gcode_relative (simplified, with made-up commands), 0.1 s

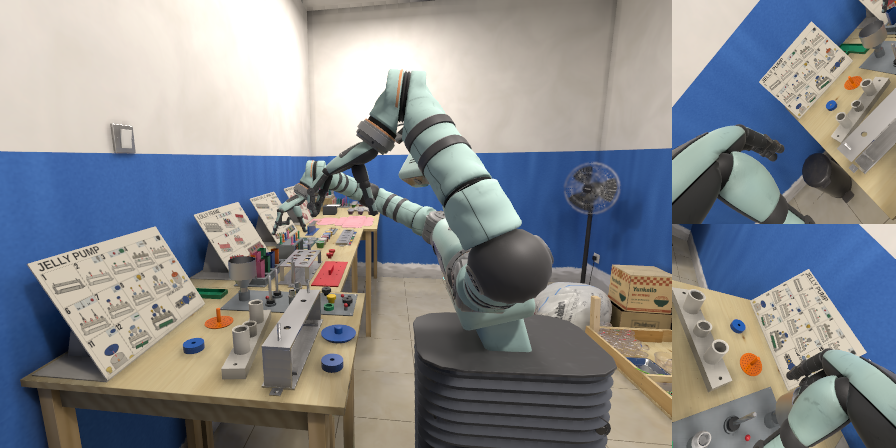R 600 -96 249, 0 0 -100, 86 51 0, 61, tips 13 -11 103, 13 89 104, 5 37 62. L 365 362 382, 0 0 -100, -100 0 0, 81, tips 13 10 103, 18 -89 104, 3 -90 105. Base. Camera 286 951 467, 15 -97 -18, -99 -15 -2

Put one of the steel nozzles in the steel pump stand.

T1 G91 G1 X-0.1 Y0.0 Z-12.0 A0.0 B0.0 C0.0 S47.2
T1 M100 (thumb) 0.0 6.0 0.0
T1 M100 (index) 0.0 -6.0 0.0
